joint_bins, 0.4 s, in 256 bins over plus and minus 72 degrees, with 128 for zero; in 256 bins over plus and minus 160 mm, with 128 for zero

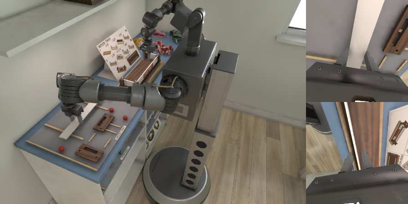R joints 124 47 -120 131 -71 12 -103, 421 -308 188, 4 2 -100, 100 6 4, 26. L joints 100 28 -124 79 -64 17 -127, 590 299 58, -4 -2 -100, -100 -3 4, 47. Torso joints 726. Base. Camera -108 885 948, 27 -69 -67, -92 -39 3

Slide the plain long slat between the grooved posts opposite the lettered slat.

127 108 138 129 137 118 134 60 128 112 131 111 111 161 134 86 128 128 128 128
